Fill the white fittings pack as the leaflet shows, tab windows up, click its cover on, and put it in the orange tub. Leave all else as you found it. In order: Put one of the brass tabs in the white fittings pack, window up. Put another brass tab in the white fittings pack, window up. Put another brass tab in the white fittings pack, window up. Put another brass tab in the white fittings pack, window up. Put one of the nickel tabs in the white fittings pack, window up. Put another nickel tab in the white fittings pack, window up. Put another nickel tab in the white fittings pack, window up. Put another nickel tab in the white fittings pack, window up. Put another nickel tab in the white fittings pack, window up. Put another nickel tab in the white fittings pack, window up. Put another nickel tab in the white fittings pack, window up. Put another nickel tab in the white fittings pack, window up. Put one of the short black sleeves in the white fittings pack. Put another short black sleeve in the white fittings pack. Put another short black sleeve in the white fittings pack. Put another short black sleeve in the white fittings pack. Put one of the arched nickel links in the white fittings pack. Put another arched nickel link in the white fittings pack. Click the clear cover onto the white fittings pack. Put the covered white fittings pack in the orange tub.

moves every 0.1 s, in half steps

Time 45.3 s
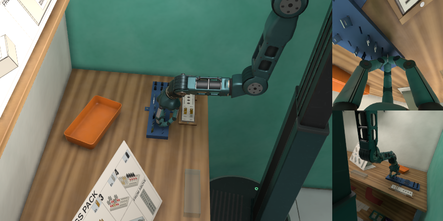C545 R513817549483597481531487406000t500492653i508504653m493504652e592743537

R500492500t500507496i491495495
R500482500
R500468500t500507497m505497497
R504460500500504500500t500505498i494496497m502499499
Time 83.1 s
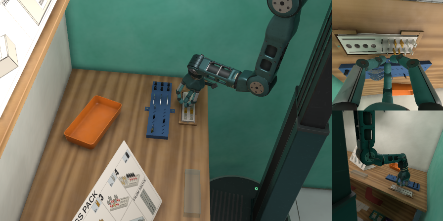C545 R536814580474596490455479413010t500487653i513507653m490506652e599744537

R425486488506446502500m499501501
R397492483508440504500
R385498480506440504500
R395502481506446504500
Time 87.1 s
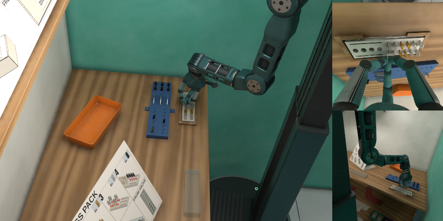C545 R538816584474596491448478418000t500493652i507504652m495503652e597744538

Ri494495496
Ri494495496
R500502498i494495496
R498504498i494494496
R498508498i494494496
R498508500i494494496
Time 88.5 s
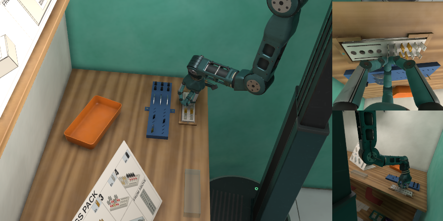C545 R538819584474596491448478418000t500493653i507504652m495503652e596743538

R500498502t500499500i501500500m500500499
Rt500499500i501501500m499501500
Rt500498500i502501500m498501500
Rt500498499i502501499m497501500
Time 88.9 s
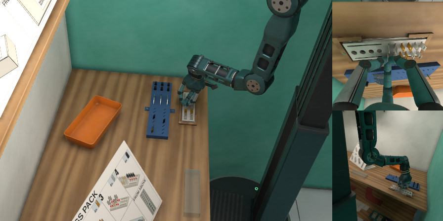C545 R538818584474596491448478418001t500491653i509505653m494503652e596743538

Rt500496500i504502500m496502500
Ri504502500
Rt500498500m498501500
R500490498t500495500i508505501m494503501
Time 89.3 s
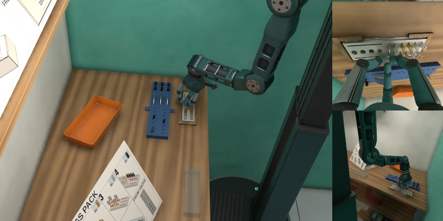C545 R538818584474596491448478418007t500487653i511506652m491505652e596743538

R500478500502498500500i509505501
R491470510506486494500
R475470527509472488500i501500500
R447478557511460481500i497498500
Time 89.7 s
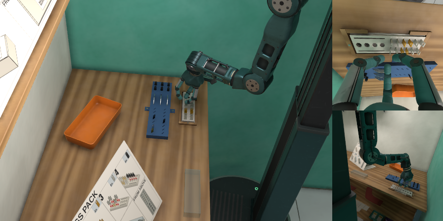C545 R536813587478597492455483412020t500483653i519511653m486508653e594743540

R426490584513454479500
R420498590513454479500
R434506575513458481500
R456512548511466485500
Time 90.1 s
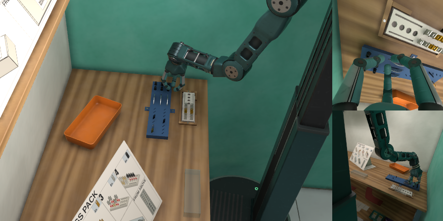C545 R522813603495600496483495402018t500483653i515509652m485508653e575738552

R479518523509474490500
R494514506506484494500
hold
hold
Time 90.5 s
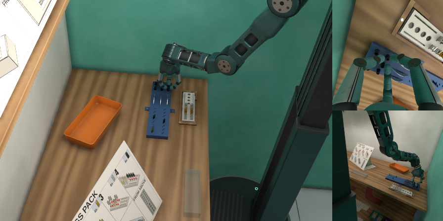C545 R519815606501600500496500400018t500483653i515509652m485508653e570736555

hold
R500510500
R502516500
R502516500
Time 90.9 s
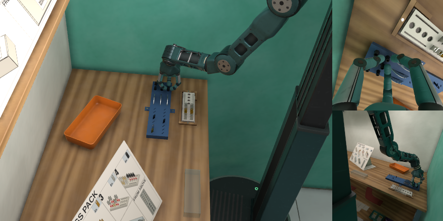C545 R519817606500600500496500400018t500483653i515509652m485508653e570736555

R500512500t500503500i498499500m503498500
R500508500t500506500i496498500m505497500
Ri496497500
R500502500t500506500i496497500m505497500
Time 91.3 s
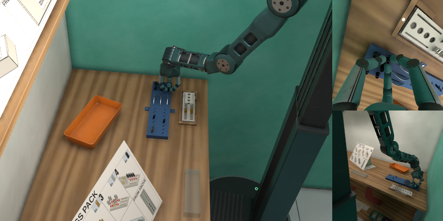C545 R519818606500600500496500400010t500488653i512507653m489506653e569736556

Rt500506500i495497500m505497500
Rt500502499i498499499m503498498
R500500500t500505497i494497496m507496495
R500492500t500507495i491495494m510494493
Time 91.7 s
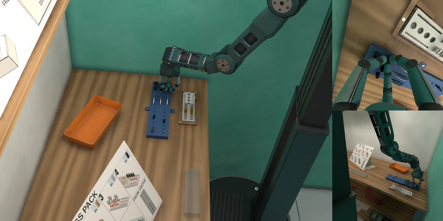C545 R519819606500600500496500400007t500489653i511506653m490506653e569736556

R500480500
R506464496m508495495
R517454487t500506497
R552460459
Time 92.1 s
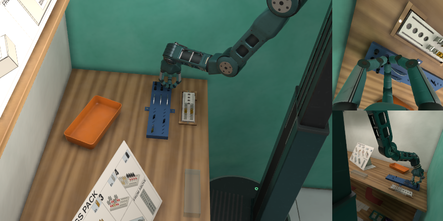C545 R520812605500600500496500400005t500490652i511506652m491505652e573738553

R585478434
R606498419
R598514423
R566532449
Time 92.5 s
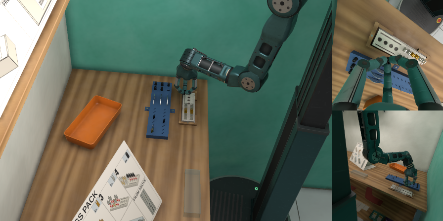C545 R536810593500600500496500400005t500490652i511506652m491505652e594743540

R529544479
R504538498
R498526502
R498512500
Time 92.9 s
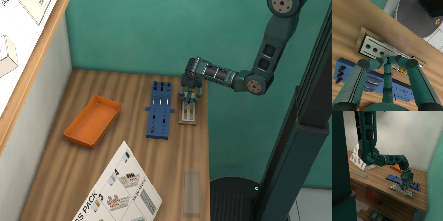C545 R542817589500600500496500400005t500490652i511506652m491505652e596743538

hold
hold
hold
R500502502
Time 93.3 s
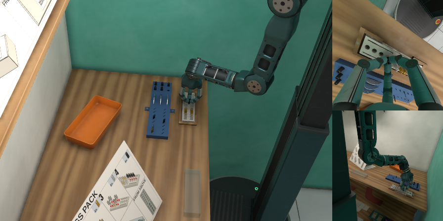C545 R543818588500600500496500400005t500490652i511506652m491505652e596743538

R498506502
R498508502
R500508500
R500508500
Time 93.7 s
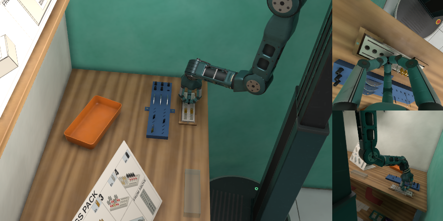C545 R542819589500600500496500400005t500490652i511506652m491505652e596743538

R500510500
hold
R500502500
hold
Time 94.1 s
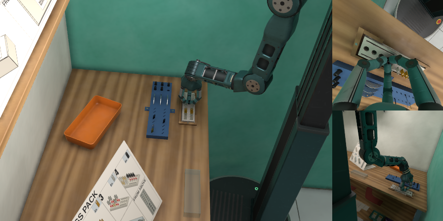C545 R542821589500600500496500400005t500490652i511506652m491505652e596743539

hold
Rt500504498i494496497m506497498
R500498500t500501499i498499499m502499499
Rt500499500i501500500m499500500
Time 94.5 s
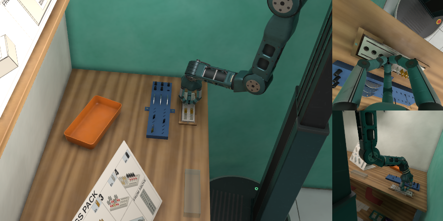C545 R542820588500600500496500400005t500490652i511506652m491505653e596743539

Rt500499500i501501500
Rt500498500i502501500m499501500
Rt500498500i502501500m498501500
Rt500495500i504502500m496503500
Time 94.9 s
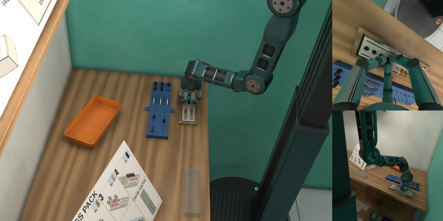C545 R542820589500600500496500400010t500487652i513507652m489506653e596743539

R500498500
R500486500i501501500
R496474502
R477462513
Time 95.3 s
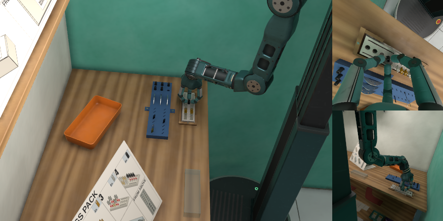C545 R542818589500600500496500400017t500483652i515509652m486508653e596743538

R451458528
R414470550
R389488566
R385500568
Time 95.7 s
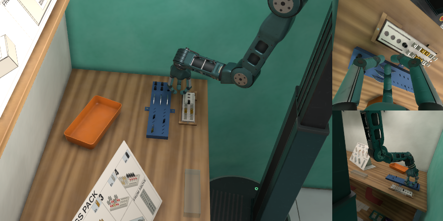C545 R530812596500600500496500400017t500483652i515509652m485508653e581741547

R401506559
R434514539
R467516520
R492514504
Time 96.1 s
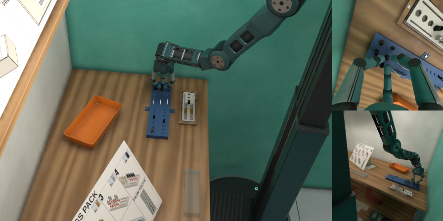C545 R512814607501600500496500400017t500483652i515509652m485508653e564732558

hold
hold
hold
R500508500
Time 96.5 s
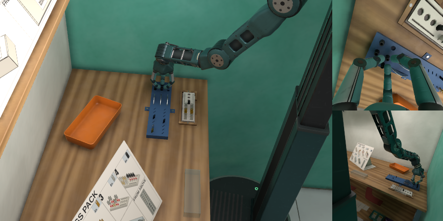C545 R512815607500600500496500400017t500483652i515509652m485508653e563732558

R500514500
R500516500
R500512500t500503500i498499500m503498500
R502510500t500505500i496498500m505497500
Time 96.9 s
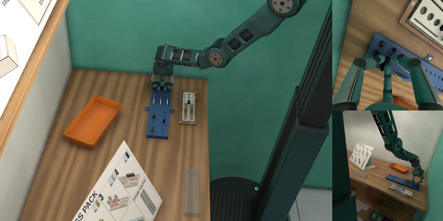C545 R512818607500600500496500400017t500484652i515508652m486508653e562731559

Rt500505500
Rt500505500i496498500m505497500
Rt500505500i496497500m505497500
R500500500t500502499i498499499m503498498
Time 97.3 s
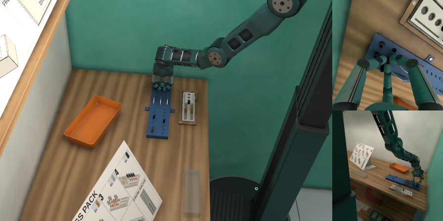C545 R512818607500600500496500400008t500489653i512507653m490506654e561731559

Rt500504497i494496496m507496495
R500494500t500506496i491495494m510495493
R500484500m509495495
R500468500
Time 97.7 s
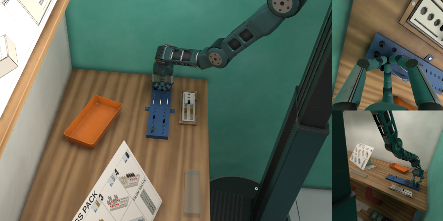C545 R512817607500600500496500400005t500489652i510506652m491505652e562731558

R508458496i493496496
R539460482m507496496
R580472464
R608488455
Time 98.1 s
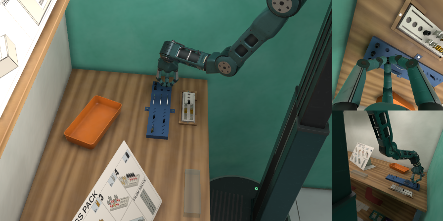C545 R519810604500600500496500400005t500489652i510506652m491505652e574738552

R616498450
R606512455
R588526464
R551536479
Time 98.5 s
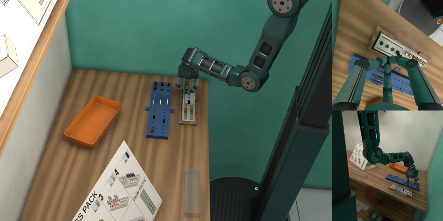C545 R540811595500600500496500400005t500489652i510506652m491505652e593743540

R518538491
R502530498
R500522500
hold
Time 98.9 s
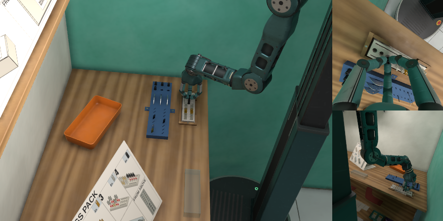C545 R543818593500600500496500400005t500489652i510506652m491505652e595743540

hold
hold
R500502500
R498506502
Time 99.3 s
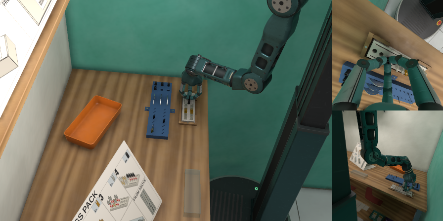C545 R543818593500600500496500400005t500489652i510506652m491505652e594743540

R498508502
R500508500
R500510500
R500510500
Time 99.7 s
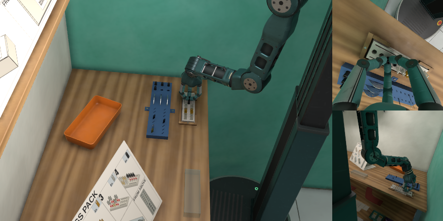C545 R543820594500600500496500400005t500490652i510506652m491505652e594743540

hold
R500502500
hold
hold
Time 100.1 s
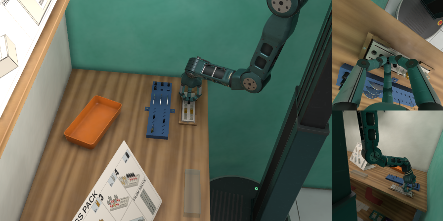C545 R543821594500600500496500400005t500490652i510506652m491505652e594743540

Rt500503499i496497498m504498498
R500498500t500499500i499500500m501500500
Ri501500500m499500500
Rt500498500i502501500m499501500
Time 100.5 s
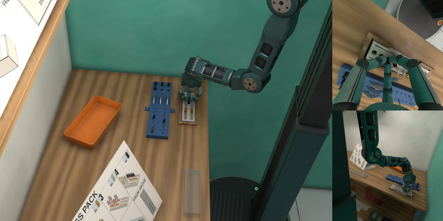C545 R543820594500600500496500400008t500488652i512507652m490506653e594743540

Rt500498499m498501499
Rt500497500i502501500m498501500
Rt500497500i503502500m497502500
R500498500t500497500m496502500
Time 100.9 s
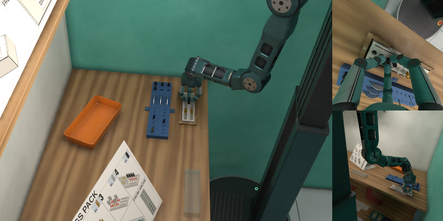C545 R543820594500600500496500400013t500485652i514508652m488507652e594743540

R500488500t500498500i501501500
R498474500
R485462513
R467458530
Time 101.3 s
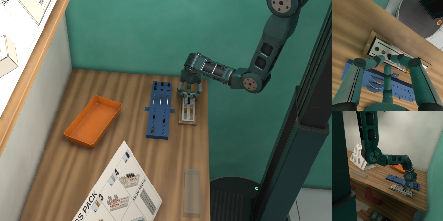C545 R541815595500600500496500400017t500483652i515509652m485509652e594743540

R437468559
R414486578t500499500
R408500583
R423508570
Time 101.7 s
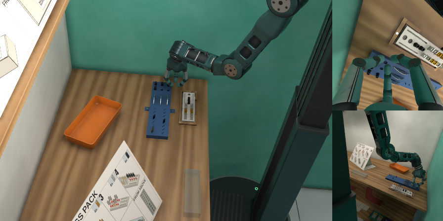C545 R524813610501600500496500400018t500483652i515509652m485509652e577739553

R450514547
R477516523
R494512504
hold
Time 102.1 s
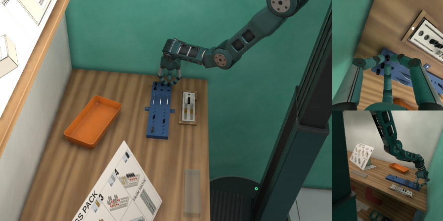C545 R520815615501600500496500400018t500482652i515509652m485509652e568733560

hold
hold
R500508502
R500516500
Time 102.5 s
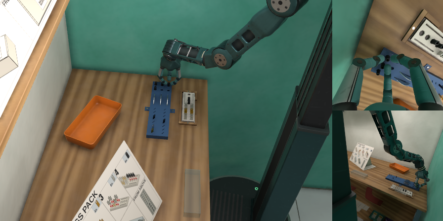C545 R519816615500600500496500400018t500482652i515509652m485509652e568733560

R500516500
R500512500t500502500i498499500m502499500
R500508500t500504500i496498500m504498500
hold
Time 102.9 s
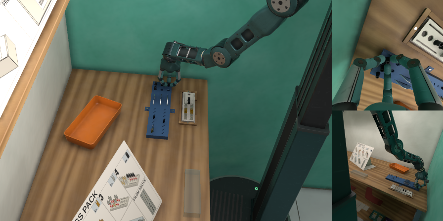C545 R519818615500600500496500400013t500485652i513507652m487507652e566733561

R500502500t500504500i496498500m504498500
Rt500504500i496498500m504498500
Rt500504500i496498500m504498500
R500498500t500500499i498499499m502499499
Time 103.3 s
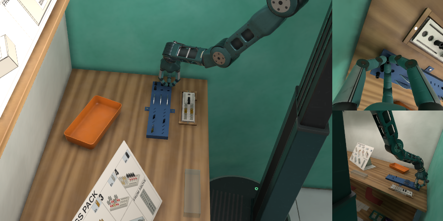C545 R519818615500600500496500400008t500488653i511506653m489506653e566732561

R500492500t500503498i494496496m506497496
R502482498t500506496i491495494m509495494
R506464496t500506497m508495495
R515454489i493496496m507496496
